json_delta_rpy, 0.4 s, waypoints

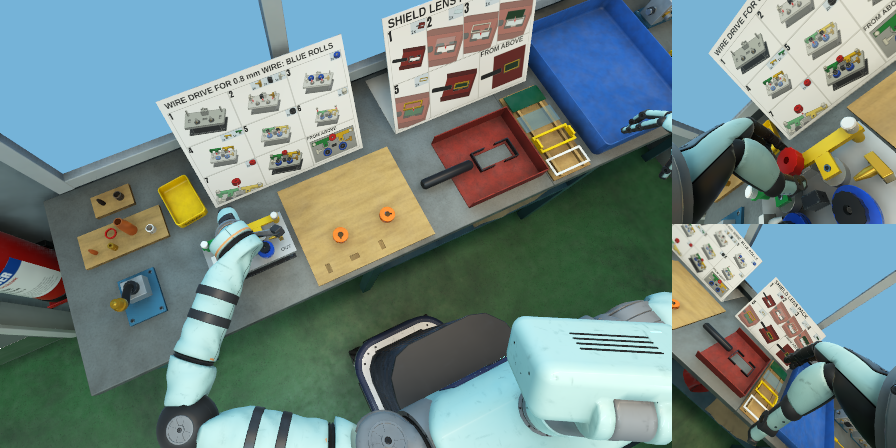R 320 -392 347, 0 0 -100, 100 0 0, 81, tips 13 -10 103, 18 89 104, 3 89 105. L 570 328 113, -1 -1 -100, -98 -19 1, 24, tips 13 -14 105, 12 -65 106, 5 -37 62. Base. Camera 243 240 966, 28 -13 -95, -42 -91 0

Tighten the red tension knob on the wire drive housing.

{"right": {"position": {"x": 0.4, "y": -0.4, "z": -0.3}, "rotation": {"roll": 0.1, "pitch": 0.0, "yaw": 0.0}}, "left": {"position": {"x": 1.8, "y": -0.1, "z": 0.5}, "rotation": {"roll": 0.5, "pitch": 0.0, "yaw": 49.9}, "thumb": {"thumb_x": -0.5, "thumb_y": 0.6, "thumb_z": 0.0}, "index": {"index_x": 0.0, "index_y": 0.1, "index_z": 0.0}, "middle": {"middle_x": -0.8, "middle_y": 0.1, "middle_z": -0.1}}, "base": {"forward": 0.0, "left": 0.1, "turn_left": 0.0}}
